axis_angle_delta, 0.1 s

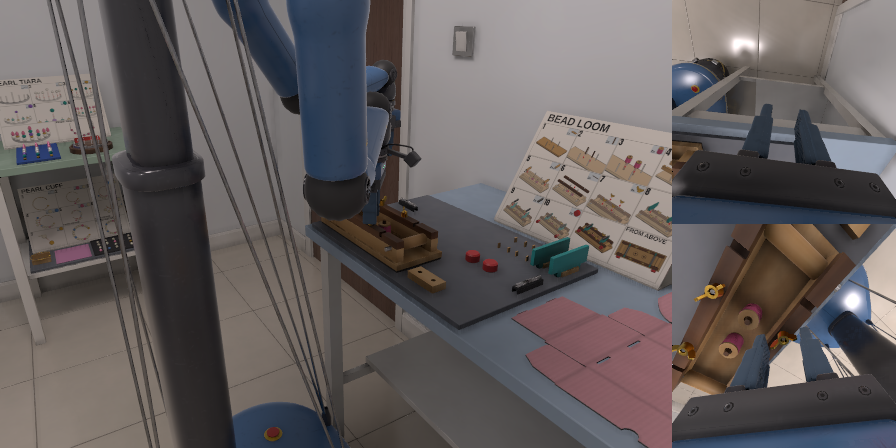R 309 26 101, -1 0 -100, -67 -74 0, 38. L 583 373 121, 0 0 -100, 100 -6 0, 29. Base. Camera -270 -829 515, 46 80 -39, 86 -51 -2

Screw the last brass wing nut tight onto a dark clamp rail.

right position: -0.1 0.0 0.1; rotation: 0.00 0.00 1.00 26.5
left position: 0.0 0.0 0.0
base: 0.0 0.0 0.0
